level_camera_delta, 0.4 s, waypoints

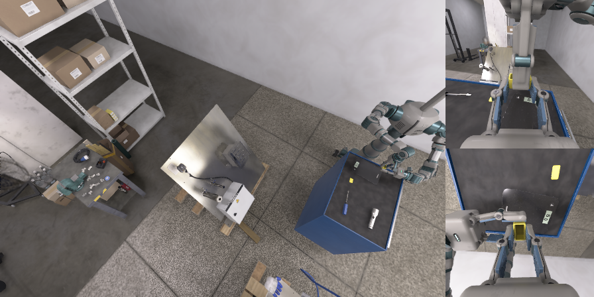R 1196 1441 639, 0 100 0, -90 0 44, 21. L 1197 1462 637, -90 0 43, 43 -1 90, 37. Base. Camera 1854, -3 87 50, 100 4 0

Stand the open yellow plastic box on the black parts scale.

R500500500500500500492 L500500500500500500528 B500500500
